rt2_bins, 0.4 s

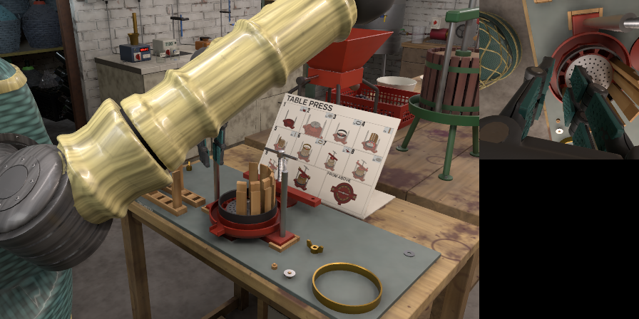R 631 -57 216, 0 -1 -100, 82 -57 0, 23. Base. Camera -211 -692 652, 77 50 -39, 55 -84 0

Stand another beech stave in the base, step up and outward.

0 134 169 130 129 128 59 202 128 128 128
